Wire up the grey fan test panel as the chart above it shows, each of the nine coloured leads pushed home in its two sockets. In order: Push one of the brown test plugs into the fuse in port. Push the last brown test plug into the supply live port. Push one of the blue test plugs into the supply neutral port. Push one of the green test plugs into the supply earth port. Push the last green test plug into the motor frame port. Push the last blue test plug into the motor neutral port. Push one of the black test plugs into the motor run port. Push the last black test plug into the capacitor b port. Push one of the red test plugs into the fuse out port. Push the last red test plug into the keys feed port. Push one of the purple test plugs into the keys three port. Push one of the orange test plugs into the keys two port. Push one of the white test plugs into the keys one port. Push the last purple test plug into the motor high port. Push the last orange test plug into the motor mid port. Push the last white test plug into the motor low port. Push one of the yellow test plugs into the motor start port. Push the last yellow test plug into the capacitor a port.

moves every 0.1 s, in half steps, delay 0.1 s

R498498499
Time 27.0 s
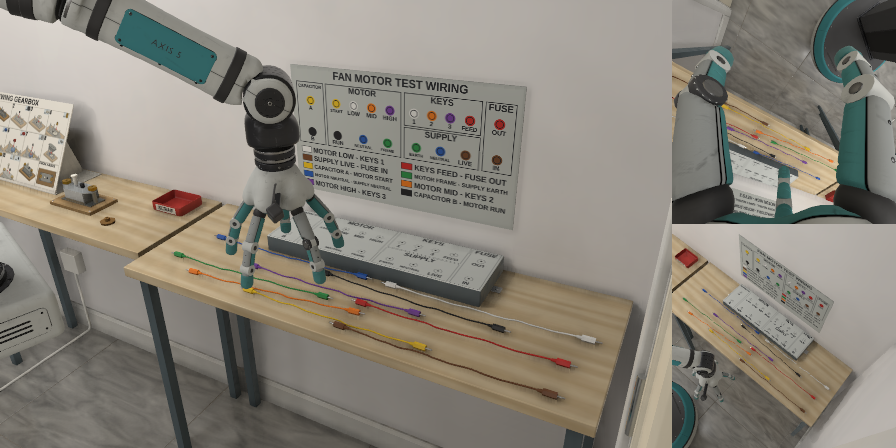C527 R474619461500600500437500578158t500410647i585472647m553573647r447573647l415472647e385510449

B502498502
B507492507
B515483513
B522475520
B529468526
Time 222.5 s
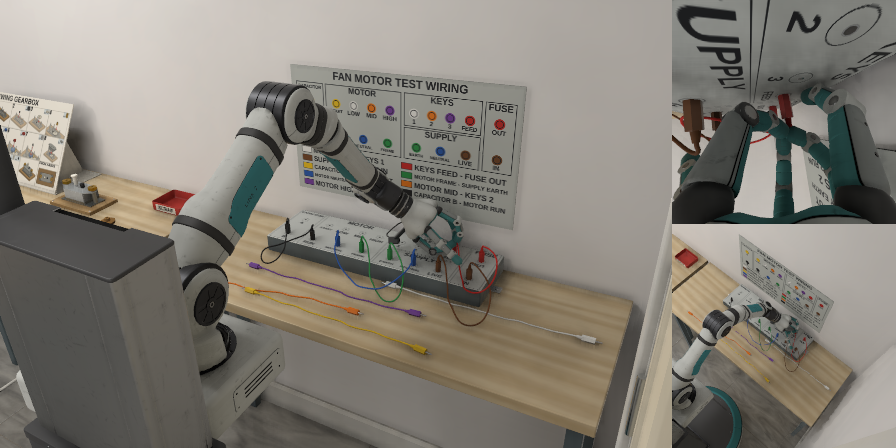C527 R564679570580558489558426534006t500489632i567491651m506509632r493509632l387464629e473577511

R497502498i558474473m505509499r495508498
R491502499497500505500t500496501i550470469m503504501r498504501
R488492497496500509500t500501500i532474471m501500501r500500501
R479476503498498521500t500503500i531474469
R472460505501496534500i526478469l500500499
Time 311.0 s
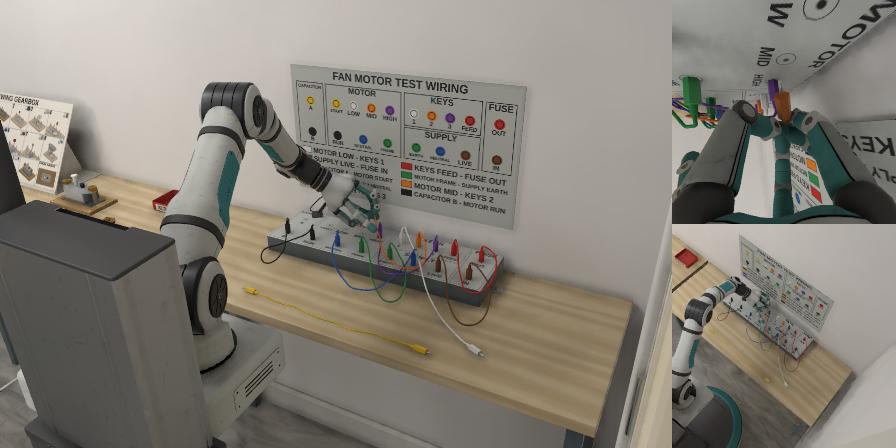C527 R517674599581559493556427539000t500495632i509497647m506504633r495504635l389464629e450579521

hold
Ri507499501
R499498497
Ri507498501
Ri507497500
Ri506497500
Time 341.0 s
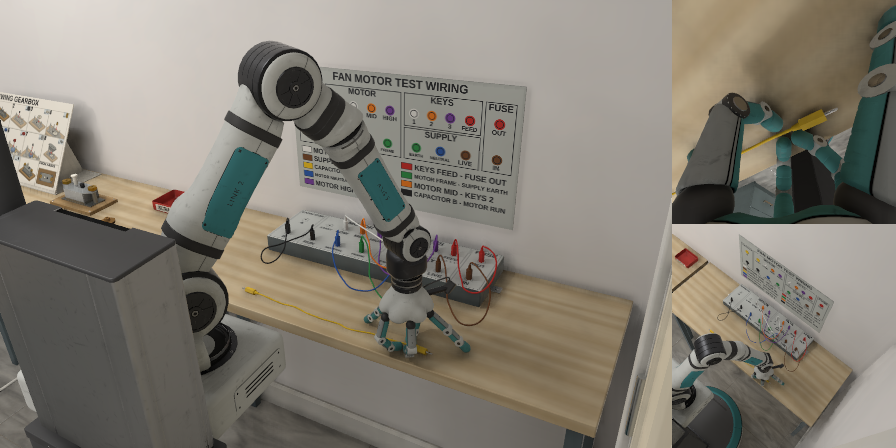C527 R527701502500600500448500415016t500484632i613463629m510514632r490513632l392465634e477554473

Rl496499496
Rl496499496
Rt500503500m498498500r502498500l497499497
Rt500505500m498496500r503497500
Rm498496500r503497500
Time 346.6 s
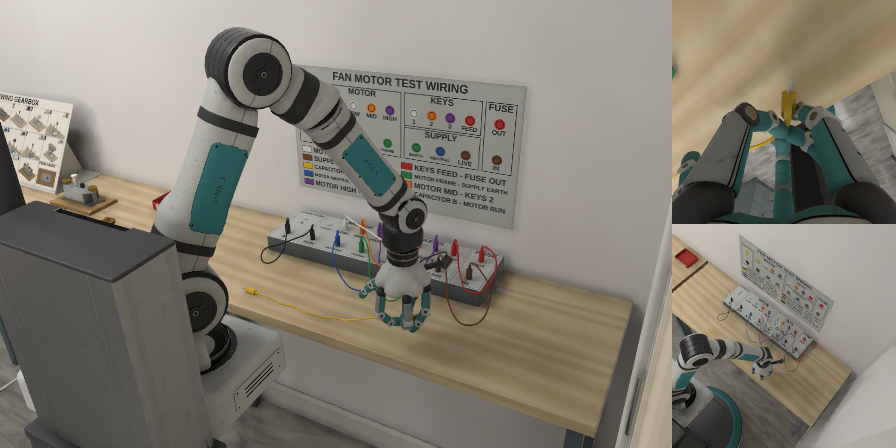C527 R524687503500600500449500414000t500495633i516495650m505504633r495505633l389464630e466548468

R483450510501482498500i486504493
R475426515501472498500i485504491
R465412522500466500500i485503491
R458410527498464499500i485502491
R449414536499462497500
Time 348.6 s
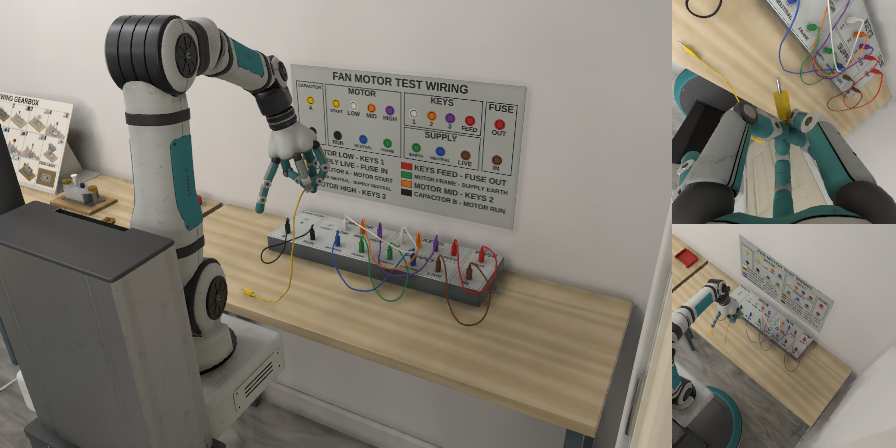C527 R481635555533594497575472440000t500496632i508497646m505505633r494505634l389464630e438541464

R512534578480454479500
R512534578479454478500
R512536578477454477500
R513534577476456479500
R513534577473458479500
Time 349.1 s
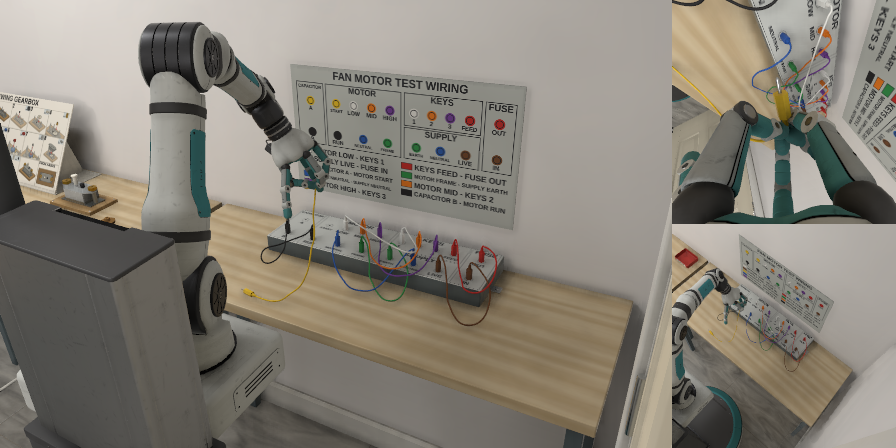C527 R484644577553585495583447484000t500496632i508497646m505505633r494505634l389464630e440549488

R513534577471460478500
R515538578471462478500i485503491
R518542580473466476500
R522550578475472476500
R526560578478480475500
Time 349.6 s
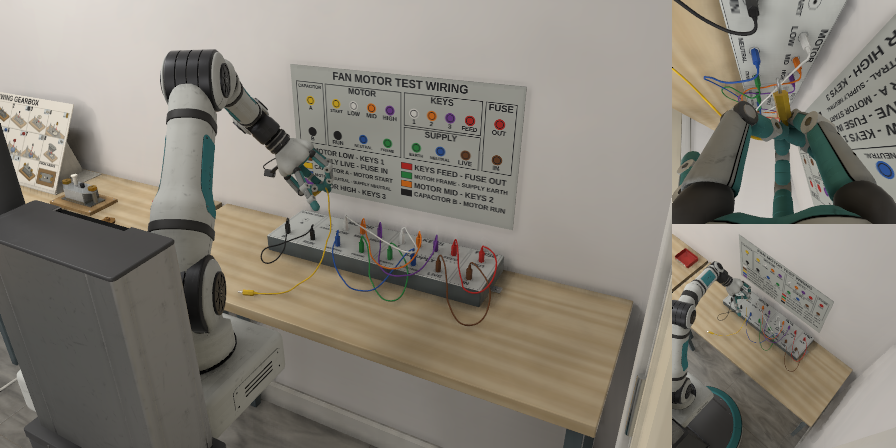C527 R489656599571570494569433526000t500496632i508497646m505505633r494505634l389464630e439566512

R529568568484486477500
R527576550488490482500
R521568529493492488500
R517552511
R510528500501498498500
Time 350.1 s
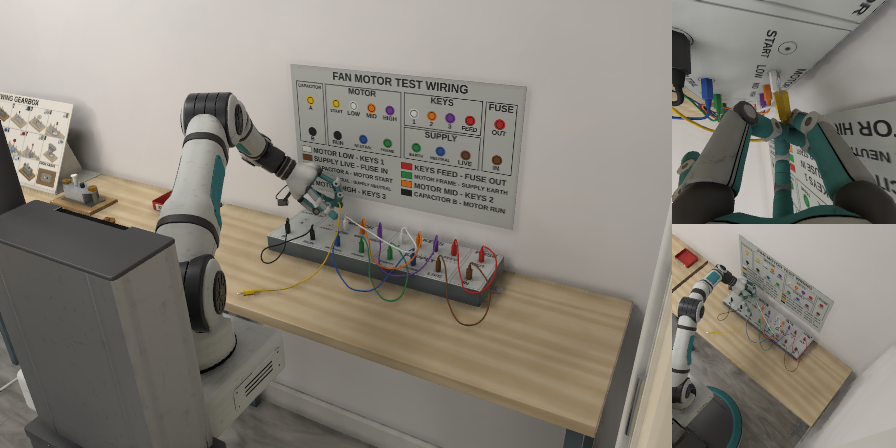C527 R495673612580559493557427539000t500496632i508497646m505505633r494505634l389464630e439587527

R505510496
hold
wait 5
Ri506497501
hold
Ri506497501
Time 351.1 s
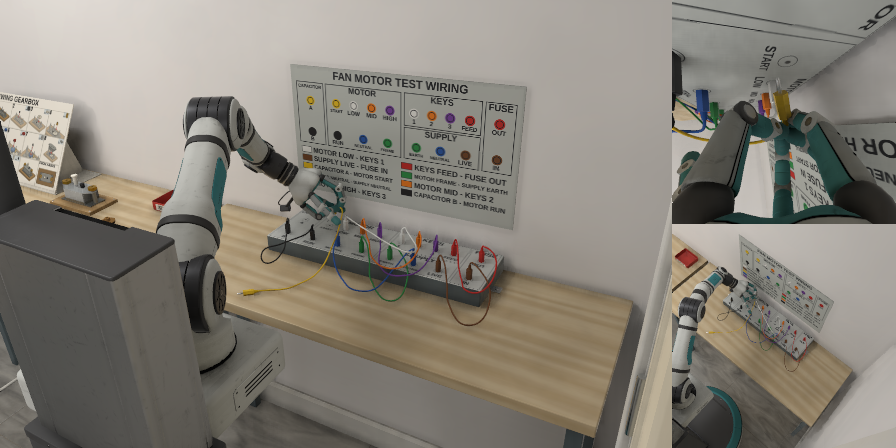C527 R495675612581559494556427539000t500496632i510497647m505505633r494505634l389464630e440587527

Ri506497500
Ri506497500
Ri507497500
Ri507498500
Ri507498499
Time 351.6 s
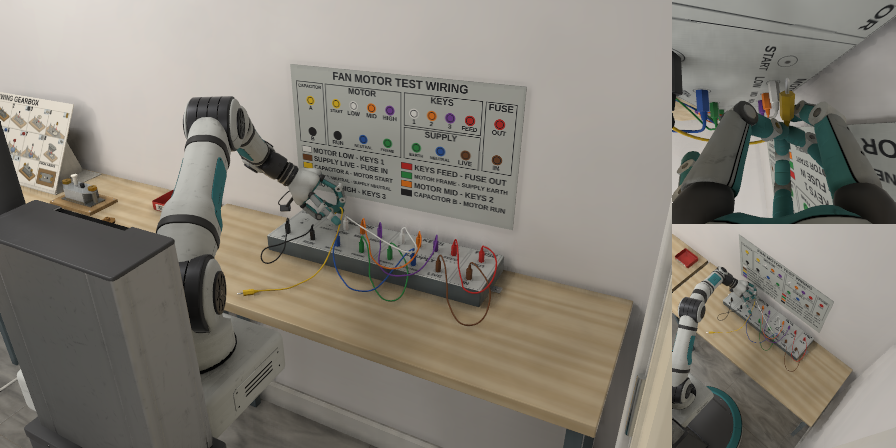C527 R495675612581559494556427539000t500496632i520493647m505505633r494505634l389464630e440587527

Ri508498500
hold
hold
hold
hold
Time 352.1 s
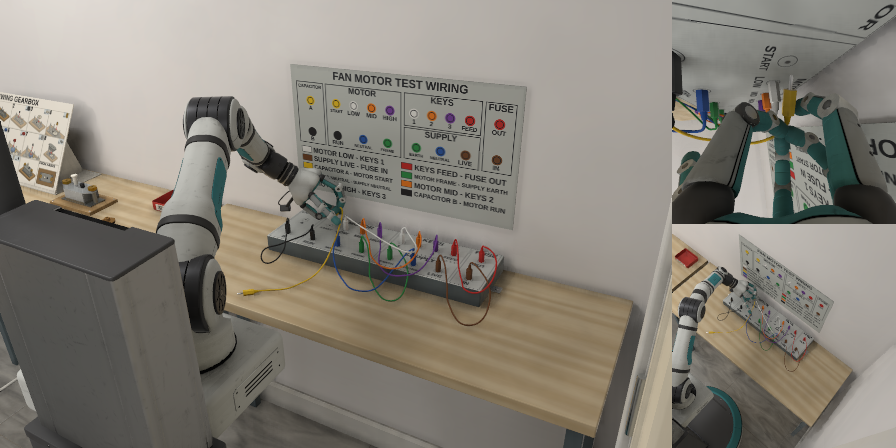C527 R495675612581559494556427539000t500495633i528491647m505504632r494505634l389464630e440587527

R493504495
R489508495
R492510494
R498506496
R501504498
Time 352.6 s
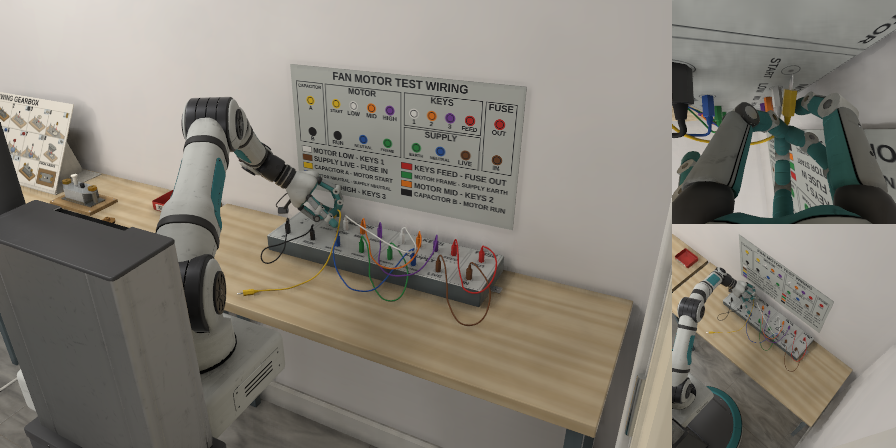C527 R494677611581559494556427539000t500495633i528491647m505504632r494505634l389464630e439588527

R501502498
hold
hold
hold
R496498502
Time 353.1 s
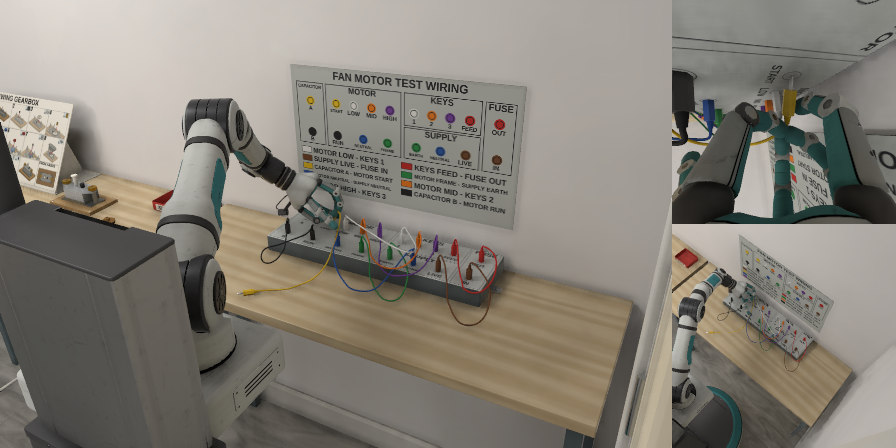C527 R494678612581559494556427539000t500495633i528491647m505504632r494505634l389464630e439588528

R490496508
R486494510
R487494508
R487496508
R487500508
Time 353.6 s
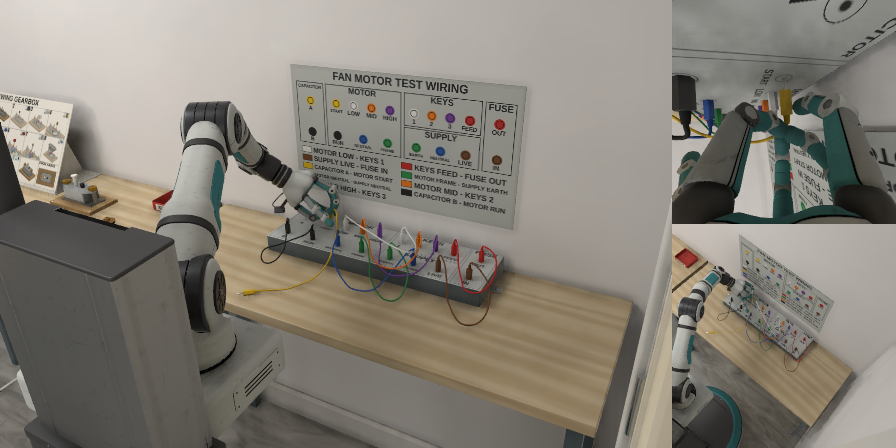C527 R490677615581559494556427539000t500495633i528491647m505504632r494505634l389464630e437590529

R492504504
R498508499
R501514496
R501518496
R501518496
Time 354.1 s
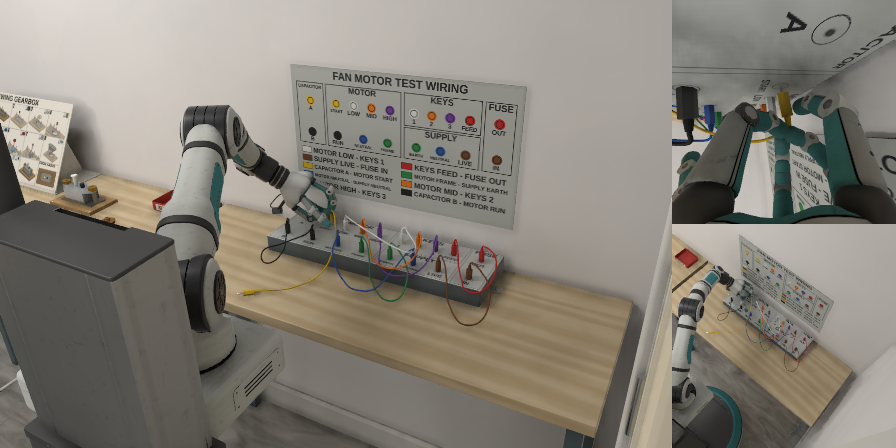C527 R489679615581559494556427539000t500495633i528491647m505504632r494505633l389464630e437592530

R502518494
R502520494
R502522494
R501522496
R502522494
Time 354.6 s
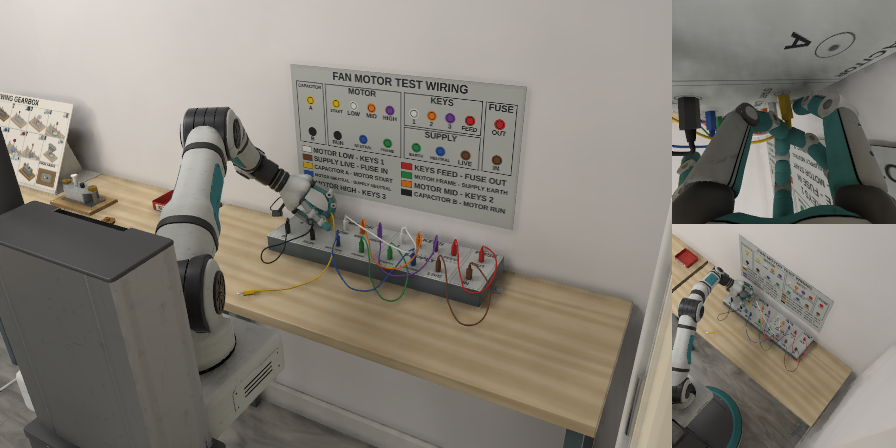C527 R489681615581559494556427539000t500497631i528491647m504506632r494505633l389464630e437594530

R503516495
hold
hold
R503508495t500504495i527491505m498498498r505496496
R503502495t500491502i582474485m502504501r500504500
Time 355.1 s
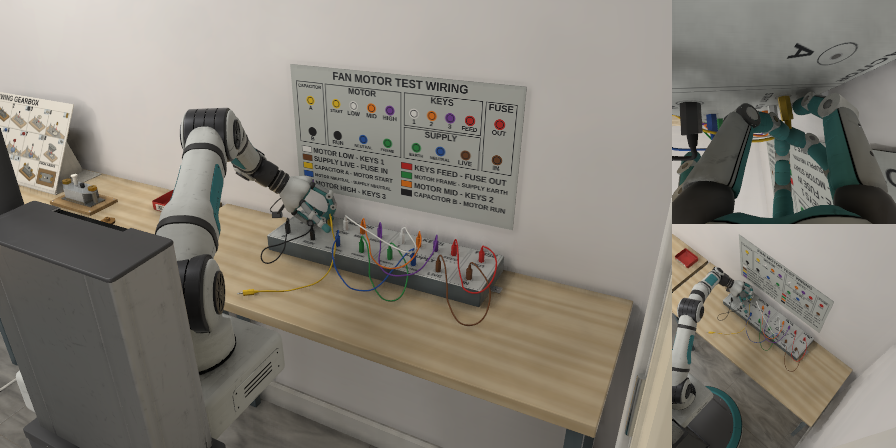C527 R489681615581559494556427539000t500497631i534489649m504506632r494505633l389464630e437593530

R502498497t500486501i576475482m505507500r498508499
R499498497t500484501i570472473m505509500r496510499
R496502495495500504500i544469471m503506500r497506499
R489494498494500508500t500499500i532474471m501502501r498502501
R477478501496498519500t500504500i534475467r500499501
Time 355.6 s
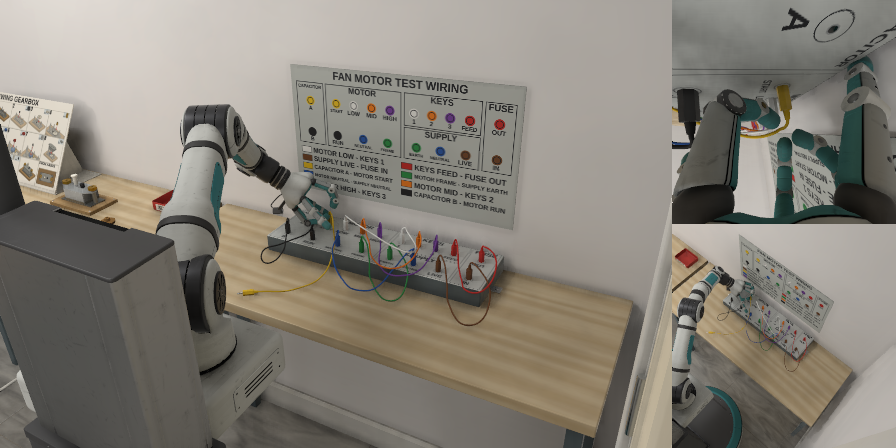C527 R489678615578562493560429536020t500481633i605477638m510514633r490514633l389464630e437591529

R470460501499496533500i530475465
R475444495500496546500i516484477
R480436494502496550500i500496498
R488456489499494540500i495503507
R489484480497490529500i493505509
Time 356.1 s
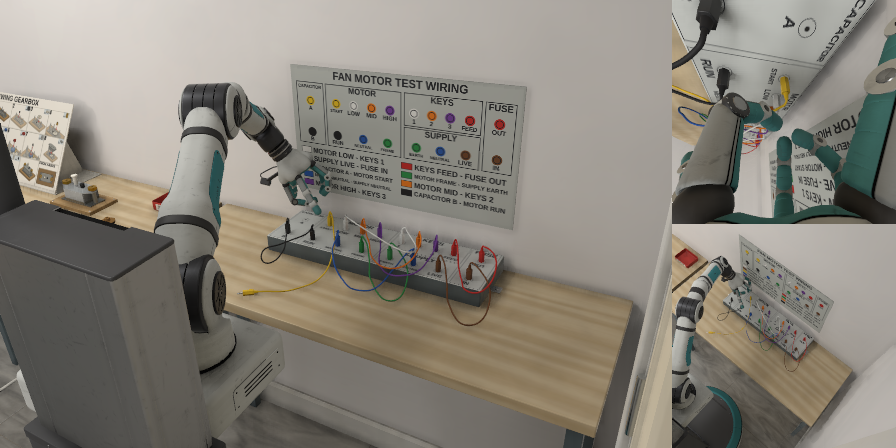C527 R482667615553585496579452539017t500484633i620459621m510514633r491513633l389464630e441578521

R486500467493482532500
R478500454493474539500i496502505
R473502440491468538500
R469506433489460534500
R464508429489456524500
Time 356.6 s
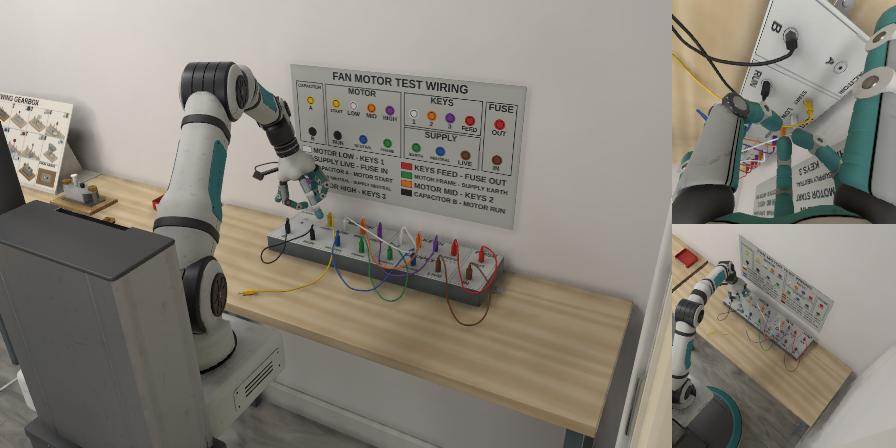C527 R474669600523597499574483566017t500484633i612463630m510514633r491513633l389464630e445566511

R461508425490452518500
R458508423491450513500
R460508424491450513500
R460510424493450514500
R460510424495452514500
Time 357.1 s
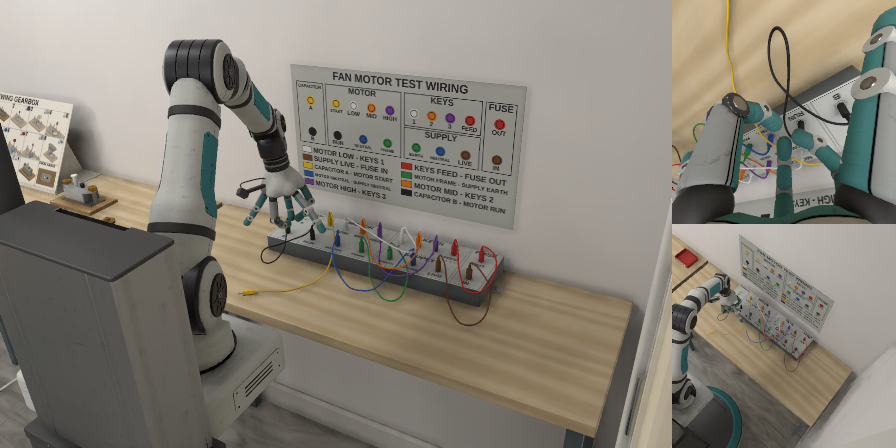C527 R463672582512599500541495591017t500484633i611464631m510514633r491513633l389464630e442554497

R461510422497452512500
R460510424497450512500
R462518428498454511500
R464528432498460511500
R470546441497472508500
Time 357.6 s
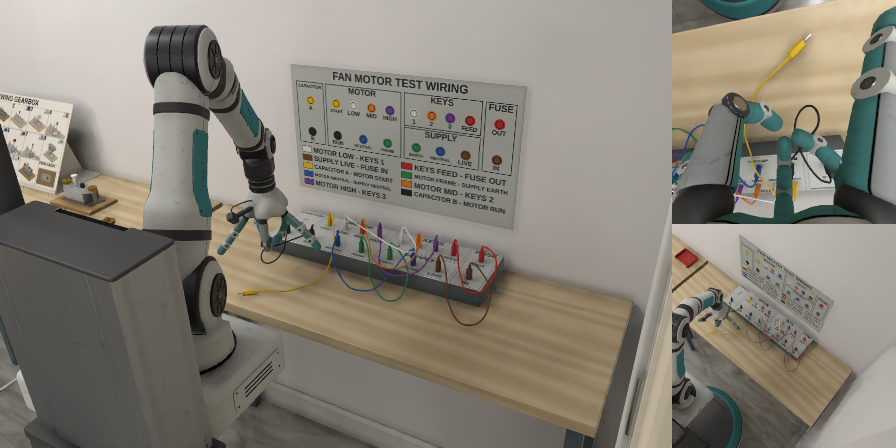C527 R452677562502600501499499600017t500484633i611464631m510514633r491513633l389464630e440548485

R476558454499484504500
R484554470501492503500
R492538480
R496520488
hold
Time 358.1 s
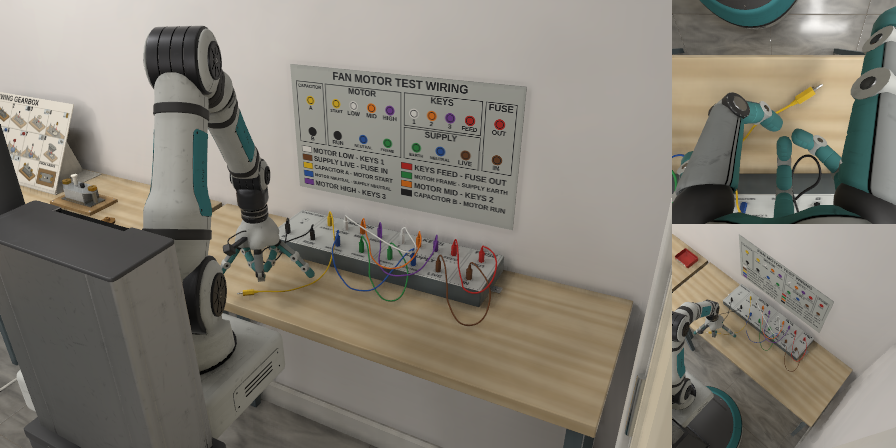C527 R448689555500600500491500600017t500484633i611464631m510514633r491513633l389464630e440549488

hold
hold
R500522500
R502546501500502500500
R502550501
R500538500
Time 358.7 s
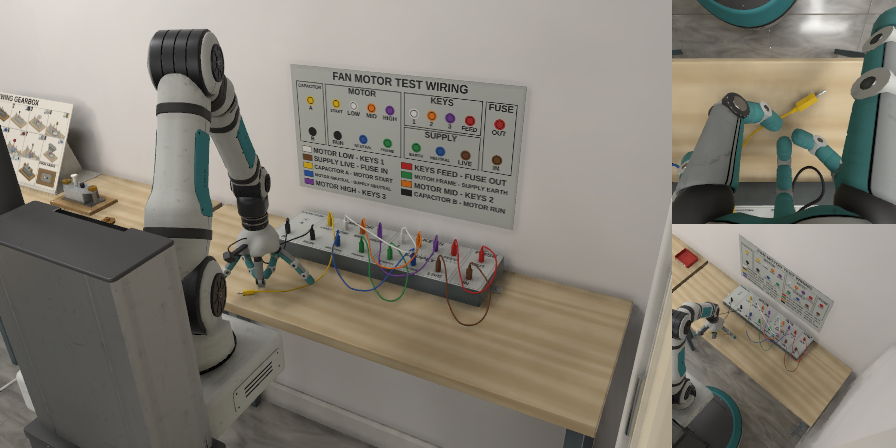C527 R448696555500600500492500600017t500484633i611464631m510514633r491513633l389464630e441553494

R498528499
R501518498
R501508498
hold
hold
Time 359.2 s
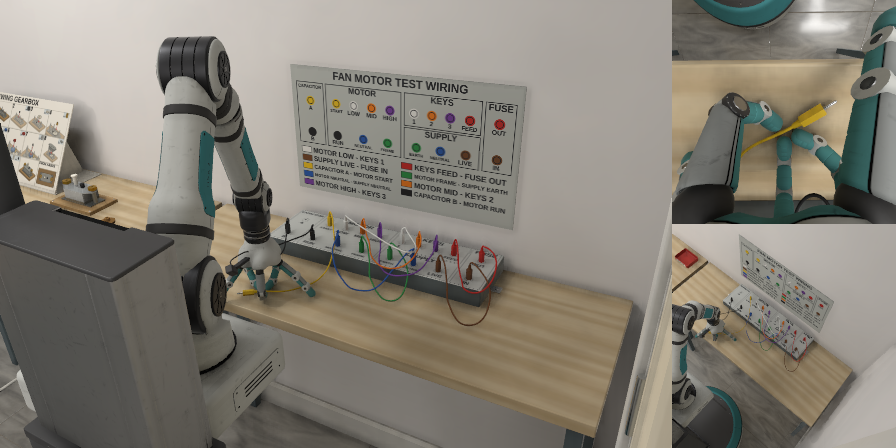C527 R448701556500600500492500600016t500484633i611464631m510513633r491513633l389464630e441555498

hold
R499502497m500499500r499500500
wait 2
Rt500502500m499499500r501499500l499500499
Rt500505500m497496500r503496500
hold
Rt500504500m497496500r503496500l499500500
Rt500504500m497496500r503496500
Rt500504500
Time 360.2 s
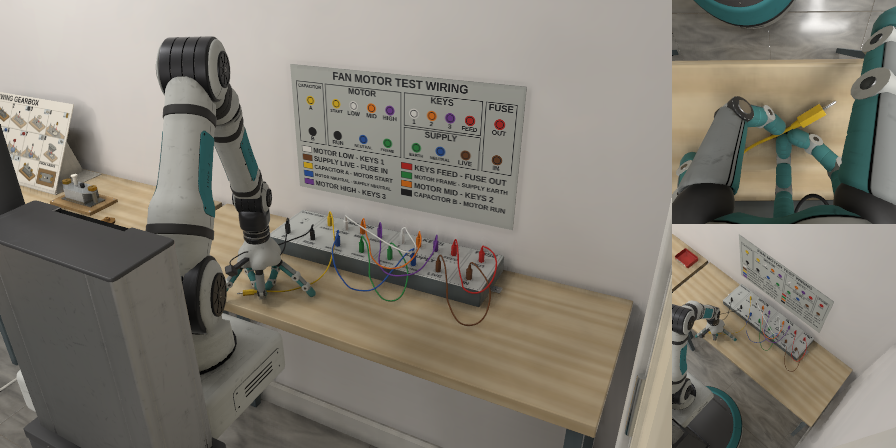C527 R448701556500600500492500600005t500490632i611464631m507509632r493508632l387463628e441555498

Rt500505501m496496501r504496501
Rt500505500m496495502r505496502
Rt500501499m495495501r505495501
Rt500506496i501500499m496496496r505496496l501500501
Rt500513489i499501501m492491490r509491490l504501504
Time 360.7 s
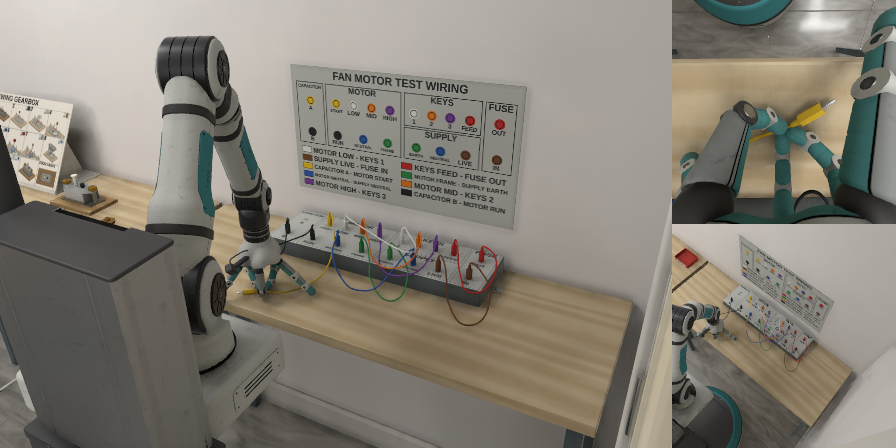C527 R448701556500600501492499600000t500491635i611464631m505505635r494505635l387463629e441555497

Rt500519482i496502504m489487484r512487484l506502505
Rt500520481i494502505m488485483r513486483l507502506
R502498494t500519482i494502505l506502505
R501488496t500516484i494502504m488487485r512487485l506502505
R502470497i495501503l506502505
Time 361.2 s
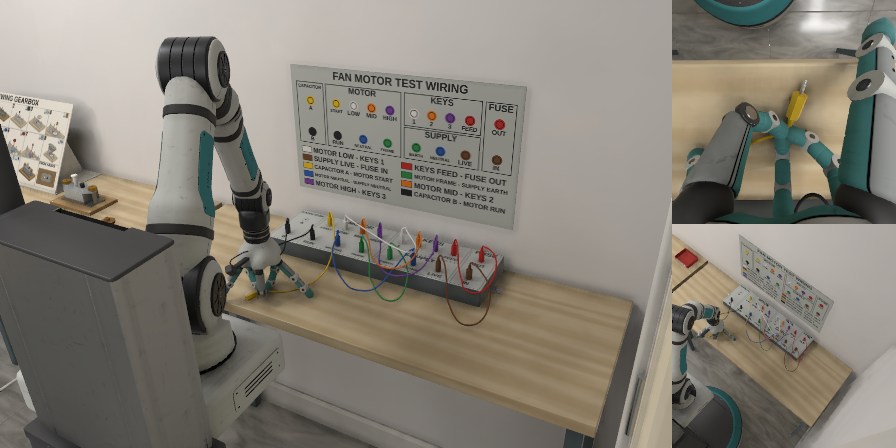C527 R448701556500600500492500600000t500495632i604466637m505504633r495503633l394466635e441554497

R506454499i496501503l506502505
R510440500i494502504l503501502
R511438498i495502503
R508458498i499501501r512487485l501500501
Ri498500501l503501502
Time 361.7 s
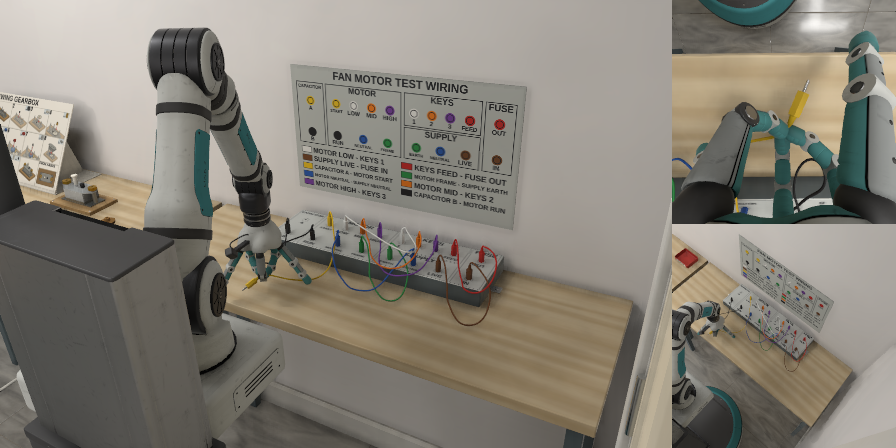C527 R450688556500600501492499600000t500495632i596469642m506504633r495504633l400468640e440549488

Ri499500501
Ri500500499l501500501
Ri501500499l501500500
Ri503499498
Ri506498496l495498496
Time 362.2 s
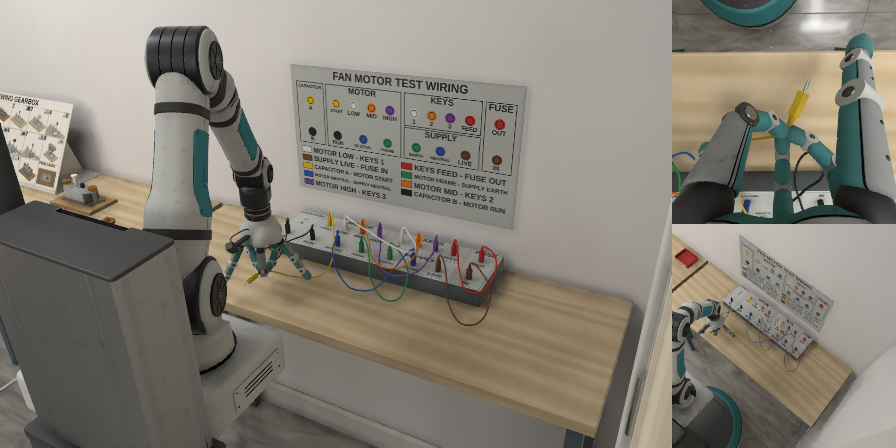C527 R450687556500600500492500600000t500495632i594470644m506504633r495504633l403469642e440549488

Ri504499497l493498495
Ri484505508l493498494
Ri485505508l493498494
Ri484505507l492497493
Ri484505506l492497493
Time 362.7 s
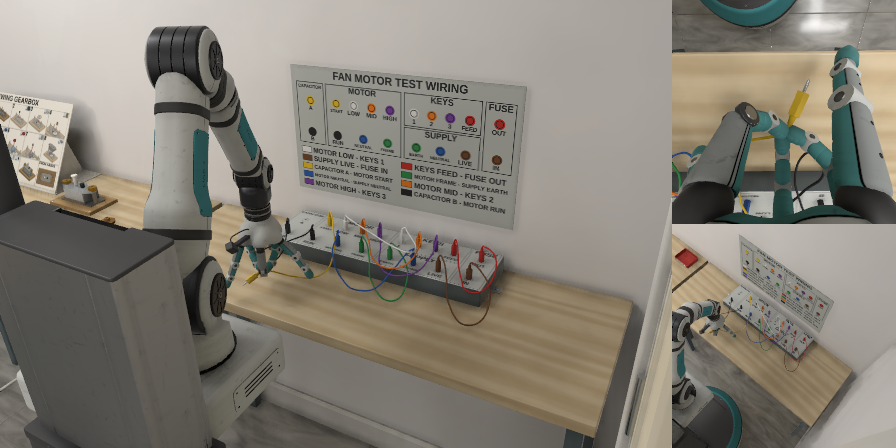C527 R450687556500600500492500600000t500495632i581474650m506504633r495504633l395466635e440549488

Ri483505505
Ri483505504
Ri483506503l499500499
Ri483506502
Ri483506501
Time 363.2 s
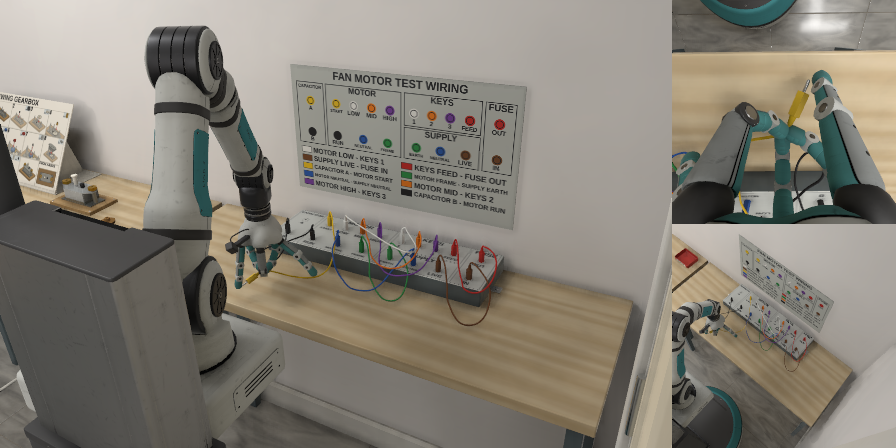C527 R450687556500600500492500600000t500495632i556482657m506504633r495504633l388464629e440549488

Ri483506500
Ri483505499
Ri483505498
Ri485505497
Ri483505496
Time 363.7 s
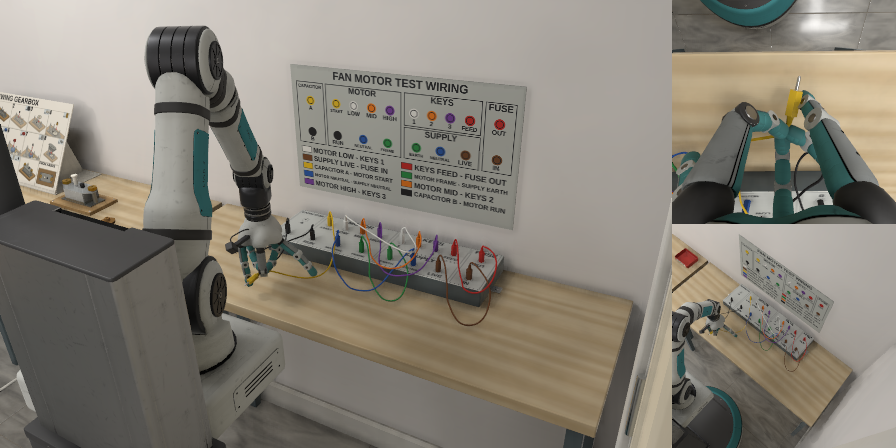C527 R450687556500600500492500600000t500495632i531490657m506504633r495504633l389464629e440549488

Ri483504495
Ri483504494
Ri486503494
hold
R502494501500504500500i494500497
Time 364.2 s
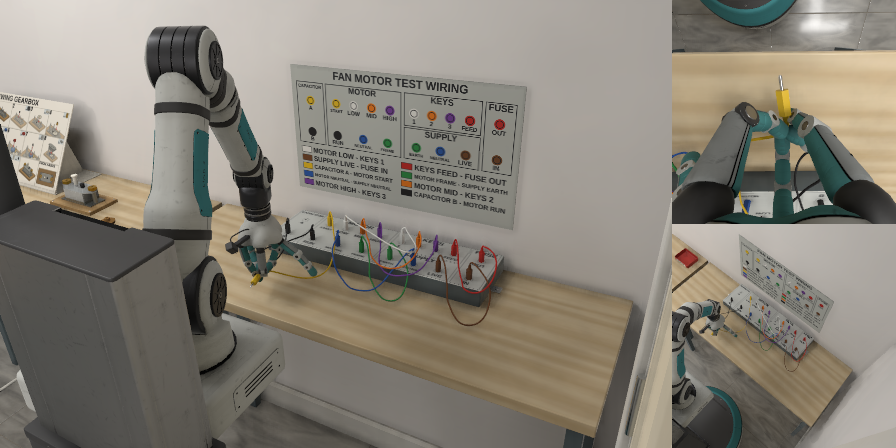C527 R450687556500600500492500600000t500496632i510497650m506504634r495504633l389464629e440549488

R504484508501510498500
R509470518501518496500
R515454535502528494500t500515485
R520444552502538489500
R523452562504544481500
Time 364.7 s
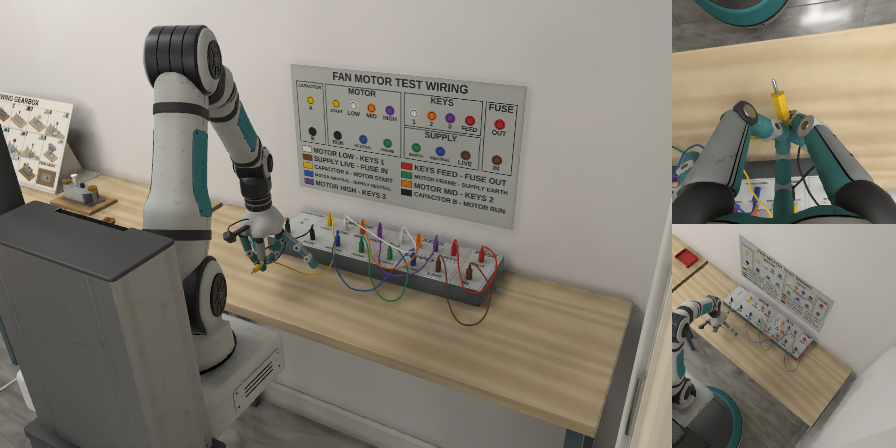C527 R452680562504600501509499600000t500497631i509497650m506505634r495505634l389464629e440549487

R526462568508544471500
R525470573509542465500
R526474576513542463500
R528478577516542462500
R529478575519542462500
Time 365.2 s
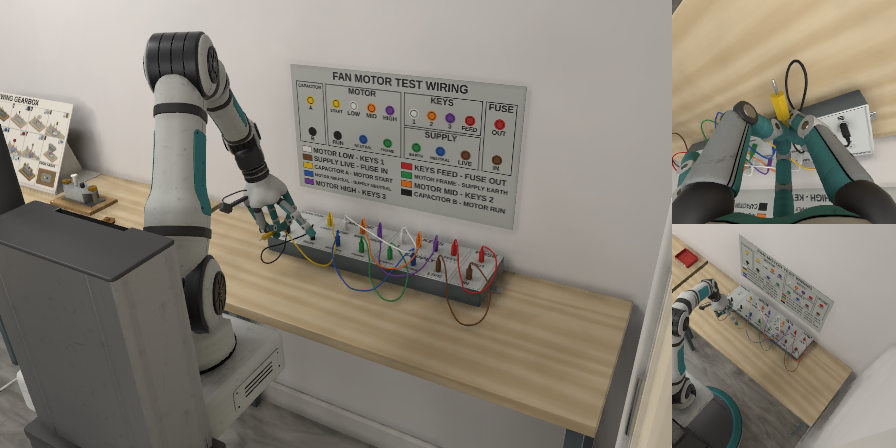C527 R460671582532595502545483587000t500497631i509497650m506505634r495505634l389464629e436555498

R527476574523540463500
R529476575526536462500
R529480578526534462500
R532486580525530464500
R537494584522522464500
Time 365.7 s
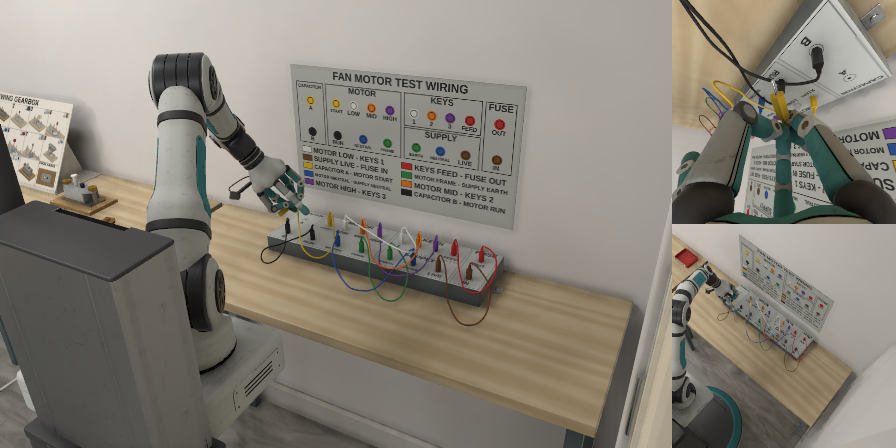C527 R469665604563577503560448560000t500497631i509497650m506505634r495505634l389464629e432569514

R540508580518514466500
R539530568514508473500
R532544549508504481500
R525546524503500488500
R514536507
